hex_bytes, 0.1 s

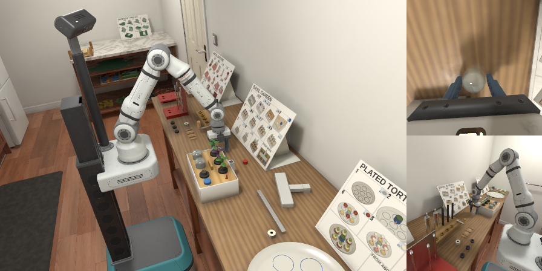R 3 897 1336, 0 100 0, 97 0 24, 57. Base. Camera 920, -5 51 86, 100 10 0

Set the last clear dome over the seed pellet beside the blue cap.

8008027F8800800800962800800800
